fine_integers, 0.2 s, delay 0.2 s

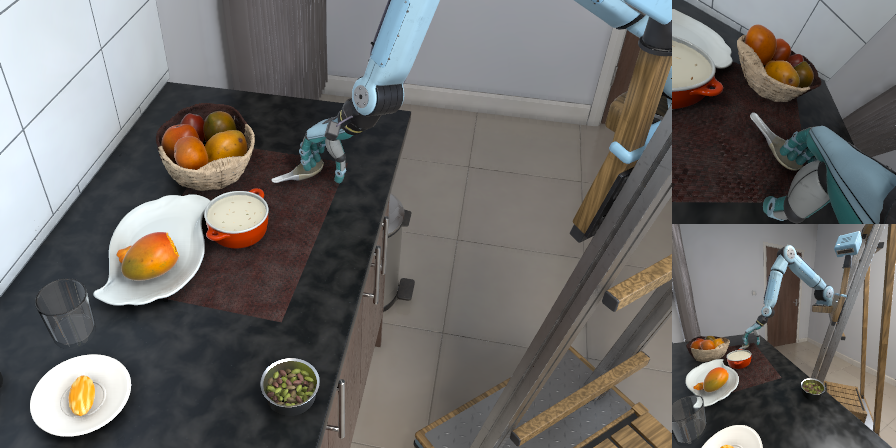R 626 388 33, -4 5 -100, 93 36 -2, 60, tips 15 9 125, 21 84 126, 4 84 125, -12 85 122, -27 87 109. Camera -404 992 953, 63 -39 -67, -53 -85 -1
62572,38763,3302,-17471,-25440,-278,6013,1495,909,12452,2097,8405,12556,408,8439,12533,-1239,8455,12166,-2737,8721,10885

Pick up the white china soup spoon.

64768,43641,6093,-15921,-25167,-2144,6047,1513,879,12448,2093,8391,12555,408,8518,12534,-1241,8438,12165,-2737,8725,10883
